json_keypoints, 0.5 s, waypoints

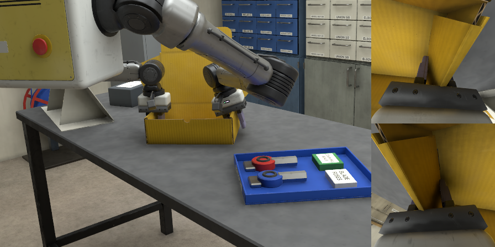R 515 -288 33, 5 -29 -96, -16 94 -29, 29. L 471 -33 34, 0 1 -100, -16 99 1, 23. Base. Camera -908 -695 484, 89 36 -28, 36 -93 -7
{"right": {"points": [508.9, -253.9, 147.9, 518.7, -311.1, 40.1, 511.1, -265.2, 26.0]}, "left": {"points": [470.9, -33.5, 154.4, 467.3, -11.5, 34.5, 474.2, -53.7, 34.2]}, "base": [0.0, 0.0, 0.000]}

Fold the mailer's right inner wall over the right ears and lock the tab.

{"right": {"points": [510.0, -288.4, 207.2, 516.9, -331.9, 87.3, 502.5, -245.5, 87.2]}, "left": {"points": [471.7, -18.6, 224.5, 469.1, 12.7, 104.6, 473.7, -49.3, 104.5]}}
